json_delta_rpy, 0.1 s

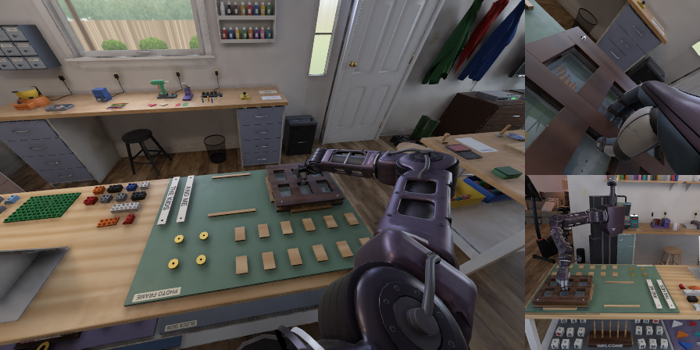R 442 -540 51, -1 -2 -100, 86 -52 0, 19, tips 12 23 104, 20 55 105, 5 55 105, -9 35 47, -18 35 43. Base. Camera 116 -57 564, 59 -48 -65, -63 -77 0

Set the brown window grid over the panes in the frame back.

{"arm": {"position": {"x": 0.0, "y": 0.1, "z": -3.0}, "grip": 0.05}}
